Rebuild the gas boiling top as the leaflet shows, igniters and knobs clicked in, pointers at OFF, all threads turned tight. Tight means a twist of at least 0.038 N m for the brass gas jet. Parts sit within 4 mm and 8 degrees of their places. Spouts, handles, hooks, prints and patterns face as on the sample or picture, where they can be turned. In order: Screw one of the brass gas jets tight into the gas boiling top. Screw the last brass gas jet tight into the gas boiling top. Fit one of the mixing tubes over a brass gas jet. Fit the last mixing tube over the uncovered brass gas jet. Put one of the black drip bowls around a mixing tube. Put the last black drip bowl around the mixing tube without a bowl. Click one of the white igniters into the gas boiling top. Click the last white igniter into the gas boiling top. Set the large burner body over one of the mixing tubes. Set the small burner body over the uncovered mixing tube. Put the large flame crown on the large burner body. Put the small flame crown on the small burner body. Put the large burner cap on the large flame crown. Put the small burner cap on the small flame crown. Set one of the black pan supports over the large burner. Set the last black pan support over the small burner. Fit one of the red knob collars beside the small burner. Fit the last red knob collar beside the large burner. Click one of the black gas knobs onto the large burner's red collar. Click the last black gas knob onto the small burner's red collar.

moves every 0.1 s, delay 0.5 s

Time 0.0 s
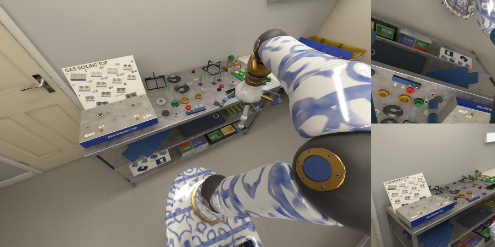C551 R548596337500600500405500469142t500418647i571541647m429541647e536536256

hold
R500497500
R500490500e500491500
R500482500e500482500
R500477500e500478500
R500475500e500479500
R500478500e500479500
R500482500e500479500
R500487500e500481500
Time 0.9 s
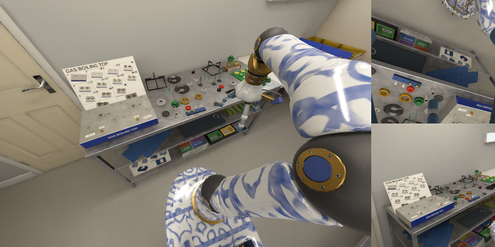C551 R548595337500600501405500469142t500418647i571541647m429541647e536538256

hold
hold
hold
hold
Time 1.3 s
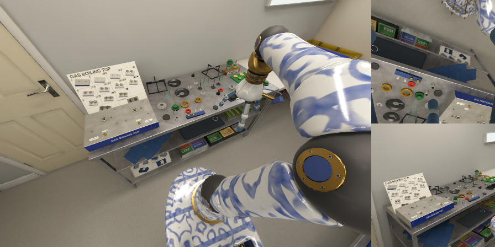C551 R548595337500600500405500469142t500418647i571541647m429541647e536537256

hold
B501500500
B504502501
B510504503
